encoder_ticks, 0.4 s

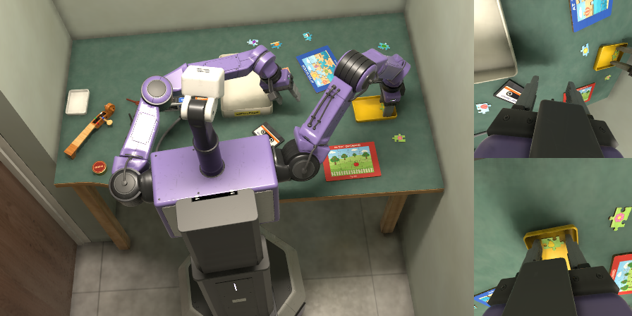R joints 151 32 -43 98 11 -47 57, 353 -603 776, 0 0 -100, -100 8 0, 48. L joints 104 -17 81 66 99 73 -140, 391 -271 868, -11 -39 -91, -26 -87 41, 56. Torso joints 608. Base. Camera -703 -78 2469, 49 1 -87, -14 -99 -8
3771,2410,1560,3158,2172,1508,2691,48,3237,1858,2967,2798,3178,2883,454,56,608,0,0,2048

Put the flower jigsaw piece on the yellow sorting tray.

3797,2389,1546,3165,2181,1480,2700,56,3237,1859,2967,2800,3178,2883,455,56,608,0,0,2048
